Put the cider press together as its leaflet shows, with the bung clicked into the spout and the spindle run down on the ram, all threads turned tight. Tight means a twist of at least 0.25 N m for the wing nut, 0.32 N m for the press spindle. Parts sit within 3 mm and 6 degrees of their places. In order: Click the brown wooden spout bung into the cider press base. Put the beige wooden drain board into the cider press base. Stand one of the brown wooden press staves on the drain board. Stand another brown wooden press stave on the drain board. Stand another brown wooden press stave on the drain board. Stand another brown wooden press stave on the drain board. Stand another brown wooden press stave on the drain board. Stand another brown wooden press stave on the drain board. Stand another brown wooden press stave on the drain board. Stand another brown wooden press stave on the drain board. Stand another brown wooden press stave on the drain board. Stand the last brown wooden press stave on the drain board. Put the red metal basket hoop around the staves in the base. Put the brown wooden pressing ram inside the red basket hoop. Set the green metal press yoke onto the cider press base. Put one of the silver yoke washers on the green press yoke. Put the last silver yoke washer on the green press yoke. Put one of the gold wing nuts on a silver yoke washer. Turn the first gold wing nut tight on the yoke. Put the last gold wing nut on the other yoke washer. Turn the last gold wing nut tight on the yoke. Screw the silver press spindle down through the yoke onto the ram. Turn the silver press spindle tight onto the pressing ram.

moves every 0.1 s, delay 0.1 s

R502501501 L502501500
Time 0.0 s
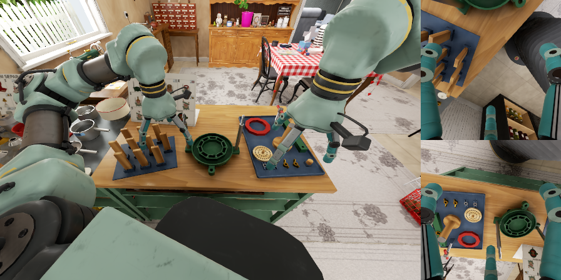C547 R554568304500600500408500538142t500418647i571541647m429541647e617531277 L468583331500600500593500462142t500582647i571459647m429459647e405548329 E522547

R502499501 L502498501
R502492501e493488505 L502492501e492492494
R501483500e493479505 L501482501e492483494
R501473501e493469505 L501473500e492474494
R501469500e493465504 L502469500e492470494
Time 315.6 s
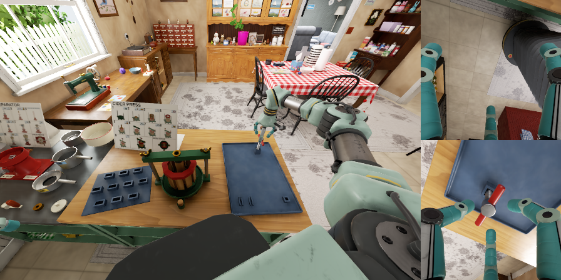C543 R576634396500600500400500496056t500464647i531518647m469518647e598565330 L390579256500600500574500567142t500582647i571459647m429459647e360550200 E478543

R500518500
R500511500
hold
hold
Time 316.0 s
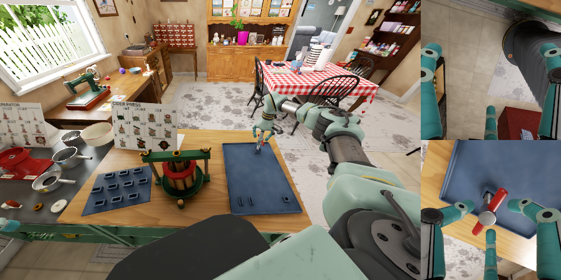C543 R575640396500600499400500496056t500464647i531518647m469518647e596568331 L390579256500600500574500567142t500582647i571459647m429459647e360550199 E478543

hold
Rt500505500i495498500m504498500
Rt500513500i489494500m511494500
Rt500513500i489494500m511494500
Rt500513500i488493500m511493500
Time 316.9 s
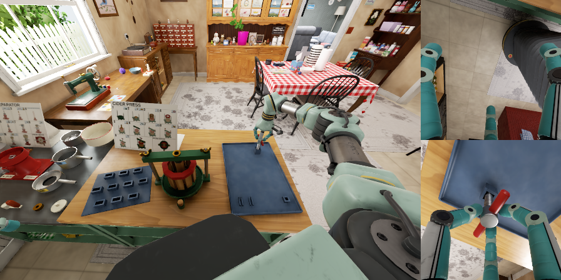C543 R575640396500600500400500496026t500478647i517511646m482511646e596568331 L390579256500600500574500567142t500582647i571459647m429459647e360550199 E478543

R501499500t500521490
R501495499t500521490i482487488m518487488
R501489499
R501479499
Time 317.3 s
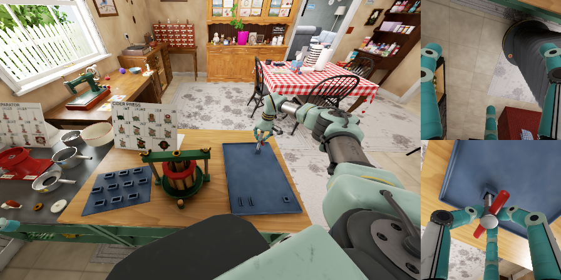C543 R575640396500600500400500496019t500480646i512510643m487510643e596568331 L390579256500600500574500567142t500582647i571459647m429459647e360550199 E478543

R501470499
R499460498500499500500
R495455497500497500500
R485451492500492500500
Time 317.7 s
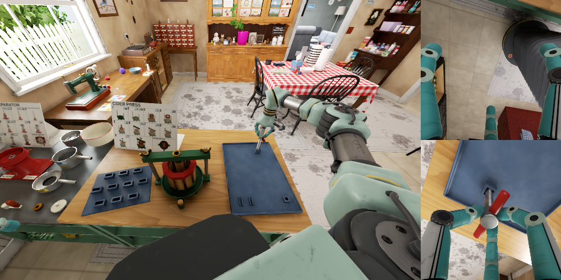C543 R575632396500600500400500496019t500480646i512510644m487510644e598564330 L389579256500600500574500567142t500582647i571459647m429459647e360550199 E478543

R475451486500486500500
R461451479500478500500
R451450474500473500500
R444450471500469500500
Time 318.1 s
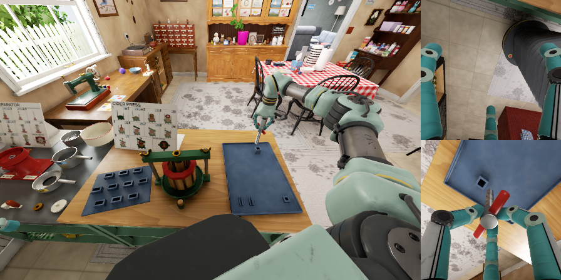C543 R568615393500600500402500483019t500480646i512510644m487510644e599556330 L389579256500600500574500567142t500582647i571459647m429459647e360550199 E478543

R442449470500468500500
R441450470500467500500
R441449470499467500500i483486488m517485488
R441450469499467500500
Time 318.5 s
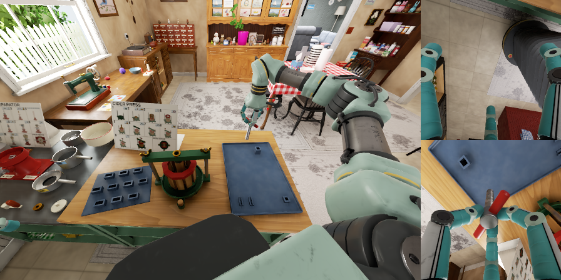C543 R549599383500600501414501449019t500480646i512510644m487510644e596546331 L390579256500600500574500567142t500582647i571459647m429459647e360550199 E478543

R441451469499467500500
R439457468500467501500
R437464467500467501500
R433476465500467501500
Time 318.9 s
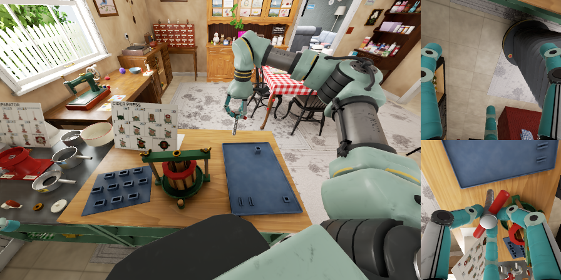C543 R529582374500600500439501421019t500479646i512509643m487509644e586536334 L390579256500600500574500567142t500582647i571459647m429459647e361550199 E478543

R430486464500467500500
R428495463500467500500
R427499462500467500500
R427502462499467500500t500522489
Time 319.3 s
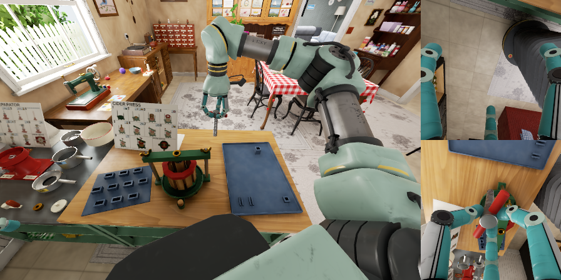C543 R505576362500600501473501404019t500479646i512509643m487509644e570530337 L390579256500600500574500567142t500582647i571459647m429459647e361550200 E478543

R427503462499468501500
R433505465500470501500
R442507469500474501500
R458508477500481501500
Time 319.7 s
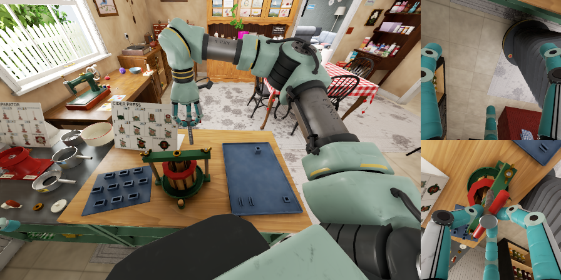C543 R481577350500600500510500401019t500479646i512509643m487509644e550528338 L390579256500600500574500567142t500582647i571459647m429459647e361550200 E478543

R473507485500488501500
R487504492500494501500
hold
hold
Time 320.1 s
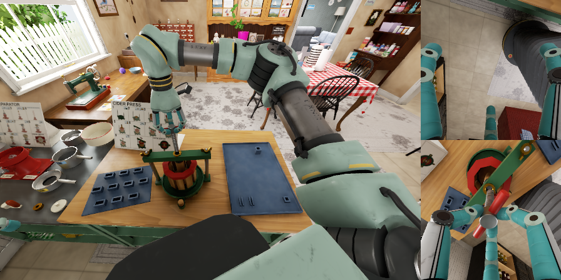C543 R469579344500600500528500404019t500479646i512509643m487509644e540529338 L390579256500600500574500567142t500582647i571459647m429459647e361550200 E478543

hold
Ri484486489m516485489
hold
R502501500501500500500
R502504500
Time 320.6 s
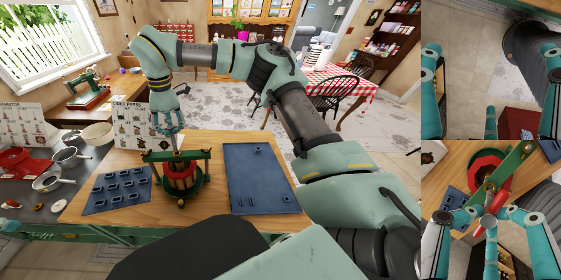C543 R468579344500600500529500404019t500479646i512509644m487509644e539529338 L390579256500600500574500567142t500582647i571459647m429459647e361550200 E478543

R502507500502500500500
R502510500503500501500
R502511500
R502511499
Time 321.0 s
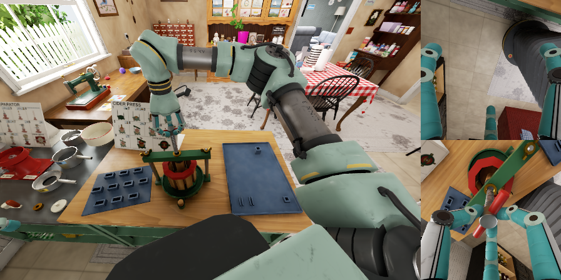C543 R468582344499600502529502404019t500479646i512509644m487509644e539530338 L390579256500600500574500567142t500582647i571459647m429459647e361550200 E478543

R502510499501500500500
R502510499
R502510499
R502508499
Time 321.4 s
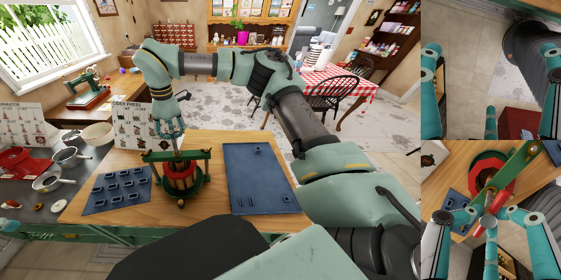C543 R469585344499600503529503404019t500479646i512509644m487509644e540532339 L390579256500600500574500567142t500582647i571459647m429459647e361550200 E478543

R501506500499513500500
R501502500497536501500
R499501500496558501500t500523488i484486489m515484489
R499501500497571501500
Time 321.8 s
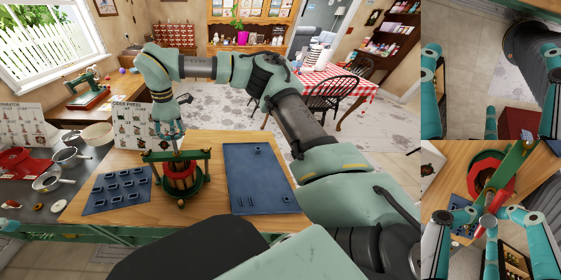C543 R468587345500600502508502400019t500479646i513508644m488509644e539534339 L390579256500600500574500567142t500582647i571459647m429459647e361550200 E478543

R499502500499575500500
R499502501500576500500
R500502501500564500500
R501501500500541501500
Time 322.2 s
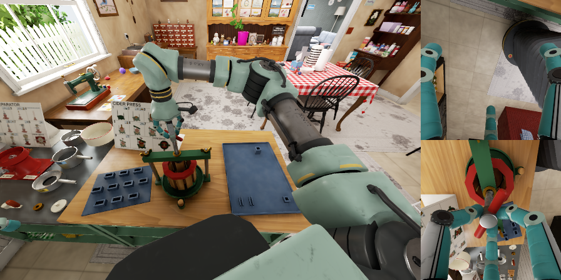C543 R468587345500600500431500428019t500479646i513508644m488509644e538538340 L390579256500600500574500567142t500582647i571459647m429459647e361550200 E478543

R501501500
hold
Ri483487489m513483489
hold
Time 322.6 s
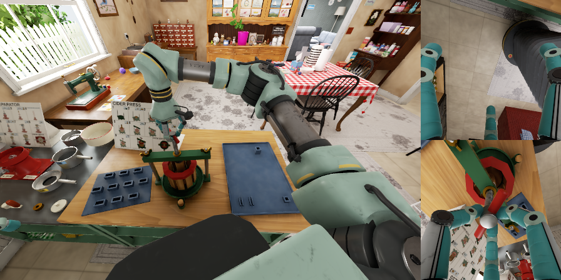C543 R468587345500600500415500448019t500479646i513508644m488509644e538540340 L390579256500600500574500567142t500582647i571459647m429459647e361550200 E478543

Rt500518491i487490492m510487492
R503500500t500506498i495497498m504495498
R504498501t500499500i501500500m499500500
Rt500498500i502501500m498501500
Rt500497500i503501500m497501500
R504499500500500500500t500496500i503501500m496501500
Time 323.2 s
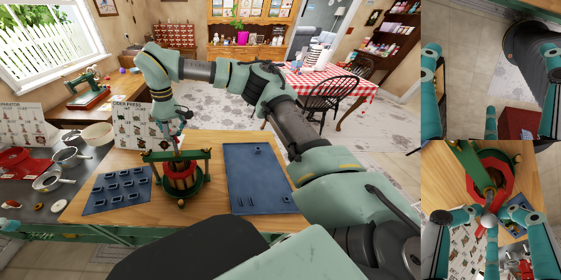C543 R468587345500600500415500447023t500477647i515510645m487512645e538540341 L390579256500600500574500567142t500582647i571459647m429459647e361550200 E478543

R504499497500499500500t500489500i514506501m485505501
R504500481500493500500t500481500i524512501m474510501
R503501464500486500500t500476500i530515500m465516499e496503500
R495501451500480500500t500474500i525514500m472515500e487502498
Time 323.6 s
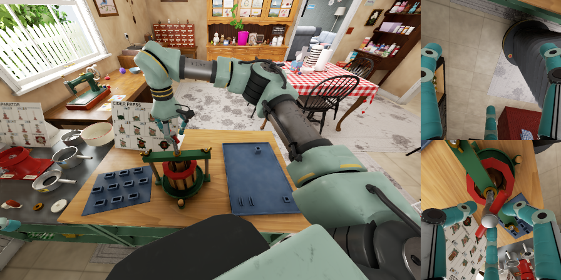C543 R469586344500600500416500446050t500465647i528516646m473517646e539539340 L390579256500600500574500567142t500582647i571459647m429459647e361550200 E478543

R486501449500478500500t500480499i518511500m482510500 L501501499
R474502457500477500500t500488500m493505501
R467502469500477500500t500495500
R465502485500478500500
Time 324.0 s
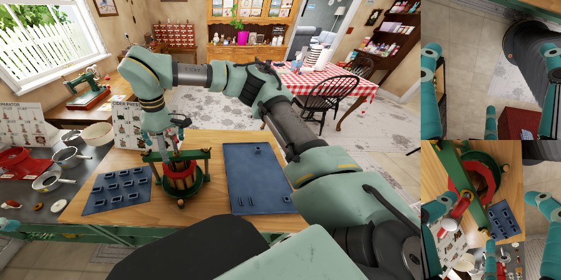C543 R465586329500600501431500428110t500436646i554531646m445532646e534540340 L390579256500600500574500567142t500582647i571459647m429459647e361550200 E478543

R468502500500477500500
R478502515500477500500t500503500
R492502527500477500500t500503500
R510502533500477501500
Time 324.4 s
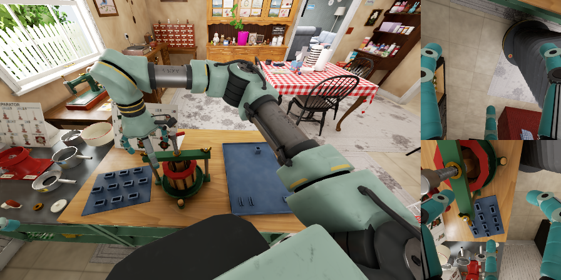C543 R454587326500600500451500413112t500436647i555532646m445532647e523538337 L390579256500600500574500567142t500582647i571459647m429459647e361550200 E478543

R526502534500477501500
R540502526500477501500t500497500
R550502516500478500500t500495499
R554502501500478500500t500494499
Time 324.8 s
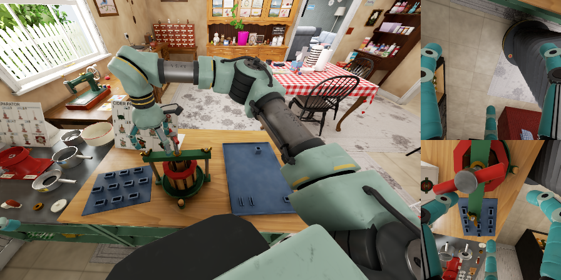C543 R459587337500600500476500403109t500440647i555532646m445532647e530536338 L390579256500600500574500567142t500582647i571459647m429459647e361549200 E478543

R553502488500478500500
R545503474500478500500t500496500
R534502465500478499500
R518503461500478499500
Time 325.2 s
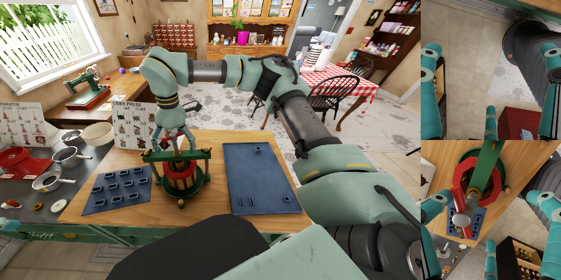C543 R475588335499600500502500400114t500433646i555532646m445532647e546536340 L390579256500600500574500567142t500582647i571459647m429459647e361549200 E478543

R503502463500478499500t500503501
R489502471499478500500t500505501
R479502482499478500500t500507501
R474502499499477500500t500507501
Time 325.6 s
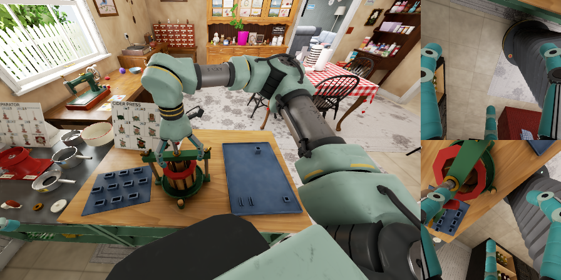C543 R478588324500600501527501404116t500431646i555532646m445532647e547535340 L390579256500600500574500567142t500582647i571459647m429459647e361550200 E478543

R473502514500477500500t500505500
R480502530500477500500t500502500
R491502540500477500500t500499500
R507502546500477501500t500496500
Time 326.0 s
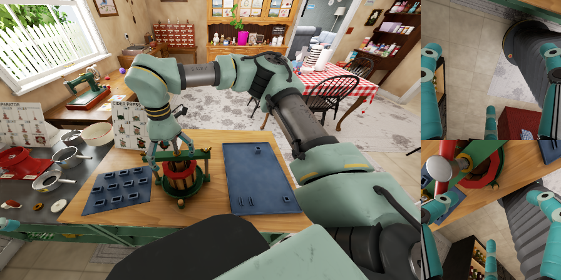C543 R470589326500600500551500414109t500441647i555532646m445532647e539534339 L390579256500600500574500567142t500582647i571459647m429459647e361550200 E478543

R521502547501478501500t500494500
R535502540501478501500t500493499
R544502530501478500500t500494499
R548502515500478500500t500496499
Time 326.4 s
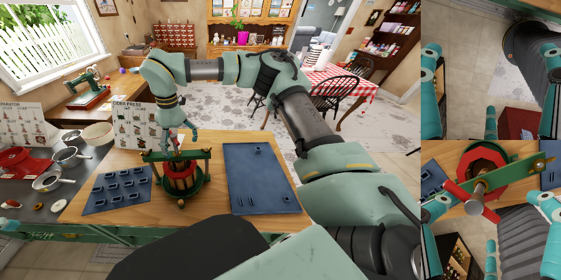C543 R474589341500600500571500430111t500438647i555532646m445532647e545533340 L390579256500600500574500567142t500582647i571459647m429459647e361550200 E478543

R547502503500479500500
R534502497500485500500
Rt500503501
Rt500505501
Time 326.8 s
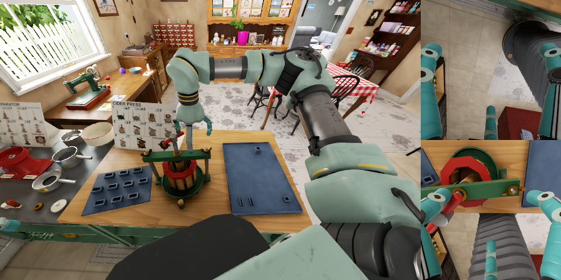C543 R488590344499600500586500449115t500431646i555532646m445532647e559532339 L390579256500600500574500567142t500582647i571459647m429459647e361550200 E478543

Rt500506501
Rt500507501
hold
R506501493500496500500t500506501
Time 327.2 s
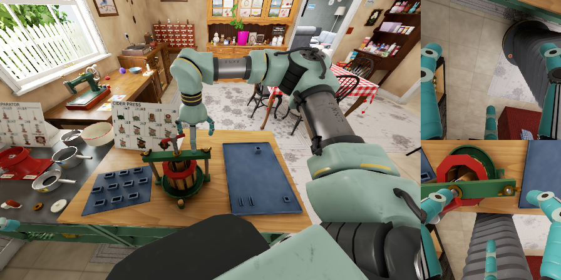C543 R489590344500600500587500451114t500433646i555532646m445532647e560532339 L390579256500600500574500567142t500582647i571459647m429459647e361550200 E478543

R512502484500489500500
R512502476500483500500t500505501
R504502472500479500500
R490502475500478500500
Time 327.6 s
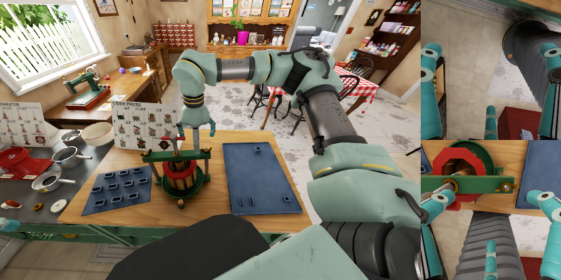C543 R492590340500600500591500459112t500436647i555532646m445532647e563532339 L390579256500600500574500567142t500582647i571459647m429459647e361550200 E478543

R476502483500477500500
R467502496500477500500
R463502511500477500500t500498499
R466502526500477500500t500496499
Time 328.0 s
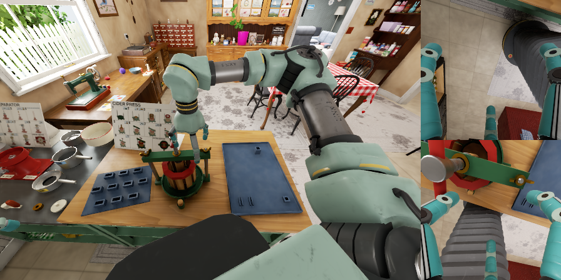C543 R485590335500600500599500483108t500442648i555532646m445532647e556531339 L390579256500600500574500567142t500582647i571459647m429459647e360550200 E478543

R473502539500477500500t500494499
R485502547500477501500t500492499
R499502552501478501500t500493499
R513502549501478501500t500494499
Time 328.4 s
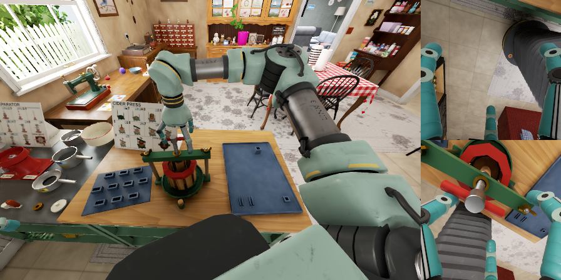C543 R476591345501600499600499510110t500439647i555532646m445532647e546530339 L390579256500600500574500567142t500582647i571459647m429459647e361550200 E478543

R526502542501478501500t500497500
R534502528501478500500
R537502513501478500500t500503501
R533502498500478500500t500505501
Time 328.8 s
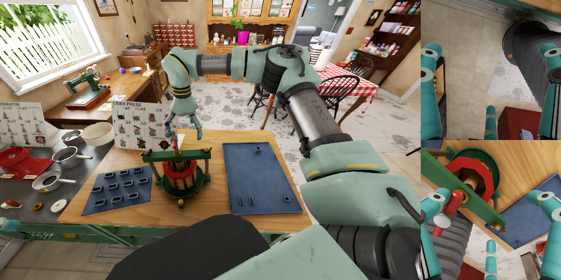C543 R480591358500600500595500532116t500430646i555532646m445532647e550530339 L390579256500600500574500567142t500582647i571459647m429459647e361550200 E478543

R526502484500478500500t500507501
R513503474500477500500t500507501
R497503468500477500500t500506500
R480502470500477500500t500503500
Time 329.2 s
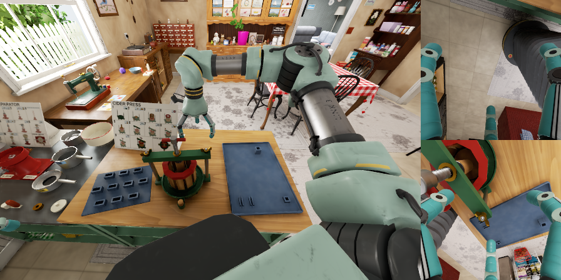C543 R490592357500600500582500557112t500436647i555532646m445532647e559529338 L390579256500600500574500567142t500582647i571459647m429459647e361550200 E478543

R466502477500477500500
R457502489500477500500t500497500
R452502503500477500500t500494500
R453502517500478500500t500493500
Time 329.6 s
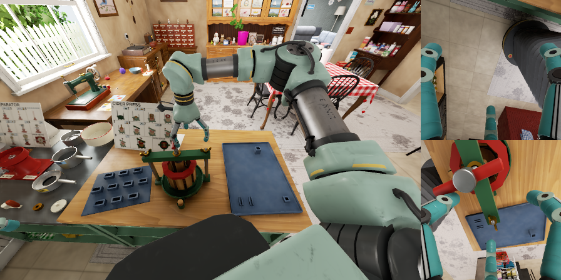C543 R481592350500600500564500577108t500442647i555532646m445532647e551528339 L390579256500600500574500567142t500582647i571459647m429459647e361550200 E478543

R460502530500478500500t500493499
R472502539500478500500
R486502544500478501500t500498500
R501502541501478501500
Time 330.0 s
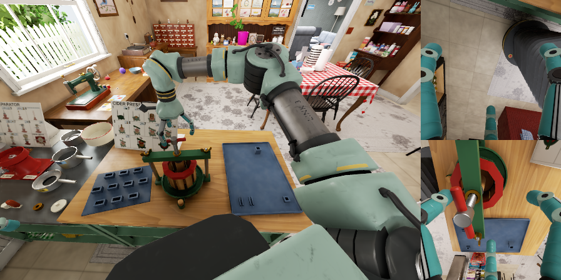C543 R467593357500600500542500591114t500433646i555532646m445532647e534530337 L390579256500600500574500567142t500582647i571459647m429459647e361550200 E478543

R514502534501478501500t500503501
R519502529501482500500t500505501
R514501528501488500500t500506501
R495501517t500507500
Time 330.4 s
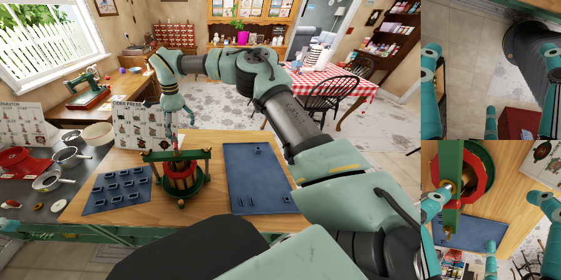C543 R468593370500600500519500598115t500431646i555532646m445532647e532531337 L390579256500600500574500567142t500582647i571459647m429459647e361549200 E478543

R467501496t500505500
R457501470t500502500
R468500449500500500500t500499500
R492500439
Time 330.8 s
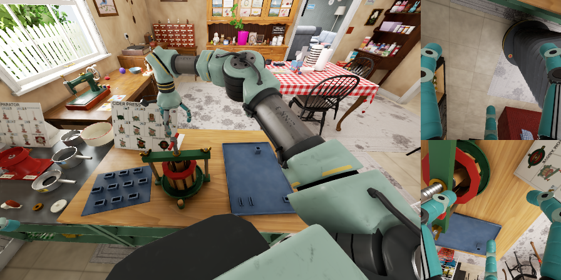C543 R461593371500600500514500599111t500437647i555532646m445532647e522533335 L390579256500600500574500567142t500582647i571459647m429459647e361550200 E478543

R525499441e543488510
R552498449
R556499463
R539500479
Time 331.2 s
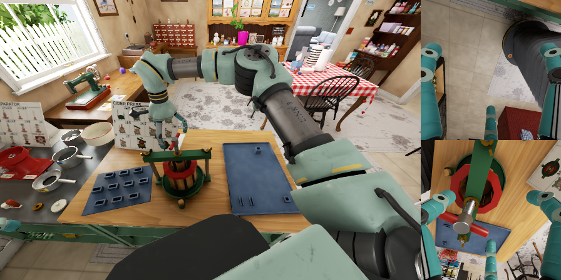C543 R464593353500600501514499599112t500436646i555532646m445532647e534529337 L390579256500600500574500567142t500582647i571459647m429459647e362550200 E478543

Rt500499500
R504501497
hold
hold
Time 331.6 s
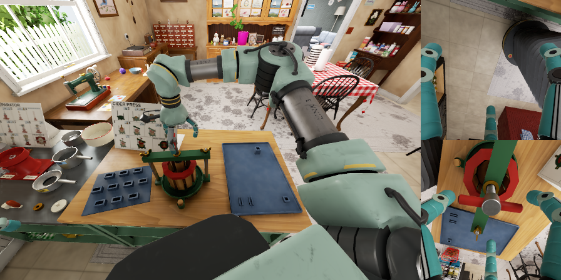C543 R473593348500600500514500599112t500436646i555532646m445532647e543529338 L390579256500600500574500567142t500582647i571459647m429459647e360550200 E478543

R500500502500486500500t500505500i495497500m504497500
R499500504500472500500t500512500i489493500m510494500
R497500505500460500500t500511500i489493500m510494500
R496501505500459500500t500498500i489493500m510494500
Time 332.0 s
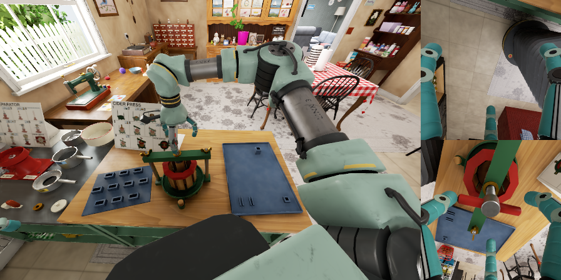C543 R472593348500600500502500600102t500441647i550529646m449530647e543528338 L390579256500600500574500567142t500582647i571459647m429459647e361550200 E478543

R497501504500470500500t500494500i489494500m510494500
Rt500493500i491495500m510494500
Rt500505500i496498500m504497500
Rt500520499i484491496m516491496
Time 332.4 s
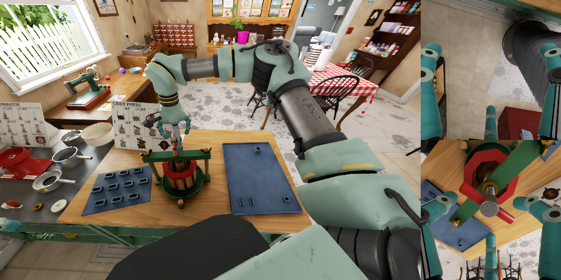C543 R471593349500600500465500594083t500438647i537521646m461522647e541528338 L390579256500600500574500567142t500582647i571459647m429459647e361550200 E478543

Rt500510500i498499500m503498500
R503500499500503500500t500511500
R504501496500522500500t500505500
R506501493500543500500t500505500
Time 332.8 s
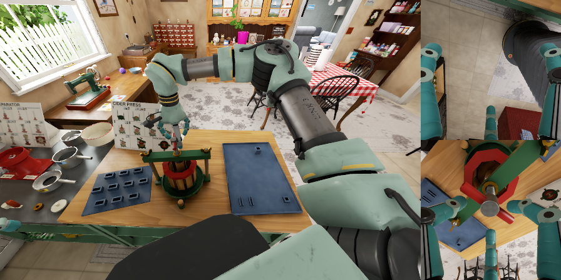C543 R471593349500600500465500594064t500453647i532518646m468518646e541528338 L390579256500600500574500567142t500582647i571459647m429459647e361550200 E478543

R507501490500561501500i498499500m502499500
R506501489500568501500t500512498i485491496m515491496
R503501488500570501500t500521494i475485490m525486490
R501502488500570500500t500500501i504502501m495503501
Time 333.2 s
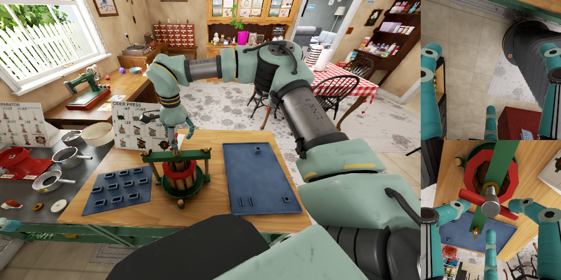C543 R473593347500600500521500598056t500461646i530517646m471517646e543528338 L390579256500600500574500567142t500582647i571459647m429459647e361550200 E478543

R500502487500570500500i510507503
R500501487500568500500t500489503i514509504
R498501490500559500500t500494501
R497501493500547500500t500494500i502502500
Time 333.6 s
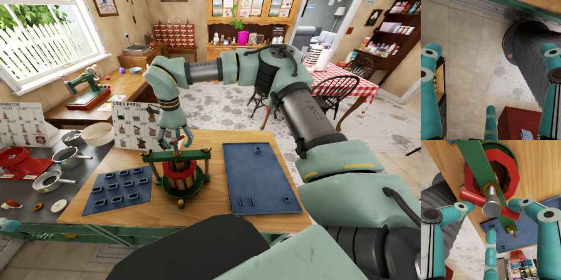C543 R473594343500600500584500554059t500464646i535519647m468518647e543530339 L390579256500600500574500567142t500582647i571459647m429459647e361550200 E478543

R496501496500535500500i498502499e493507501
R496501498500527500500t500493501i495502499e494506501
R498501499500518501500t500492501i493502499
Rt500491502i491501500
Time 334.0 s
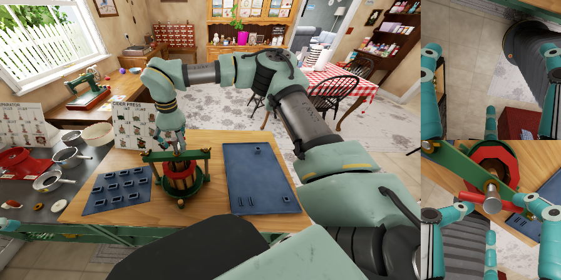C543 R471594341500600500599500511064t500465646i543518647m466519647e541532340 L390579256500600500574500567142t500582647i571459647m429459647e361550200 E478543

Rt500490502i489501499
Rt500489502i488501499
Rt500489501i487501499
Rt500489501i486502499
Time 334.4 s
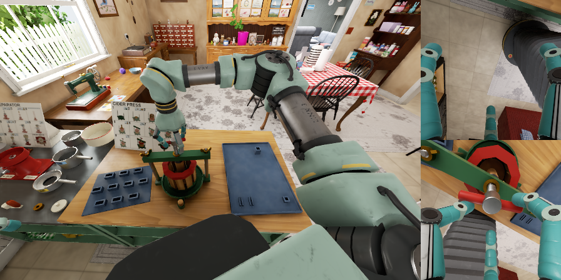C543 R471594341500600500600500504064t500464646i542518647m466519647e542533340 L390579256500600500574500567142t500582647i571459647m429459647e361550200 E478543

R500501501500494500500t500481501i491505499m495503500
R500501501500481500500t500480501i491506499
R499500501500476500500t500480500i491507499
R500501500500482500500t500487499i491507499
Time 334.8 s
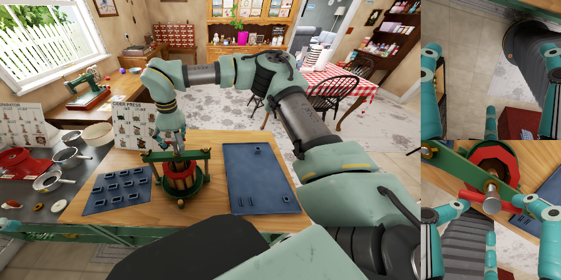C543 R471594341500600500599500511073t500454647i539520647m463521647e541533339 L390580256500600500574500567142t500582647i571459647m429459647e361550200 E478543

R501498499500494500500t500501500
R503494499500505500500t500510500i496502499
R509486500500512500500t500511500i497502499
R518479502500515501500t500507500i498501499
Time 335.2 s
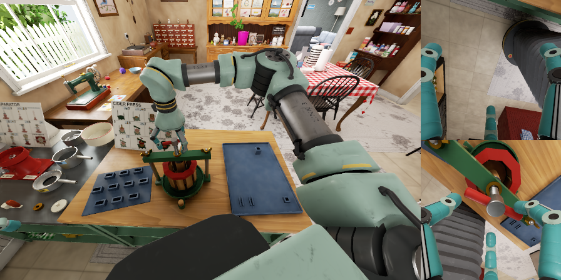C543 R471593341500600500597500524078t500447647i534527646m461522647e542532339 L390580256500600500574500567142t500582647i571459647m429459647e361550200 E478543

R534476505500513501500i499500500
R551479510500506500500i505495501
R567486514500499500500t500501500i506495501
R577496516500493500500i506496501
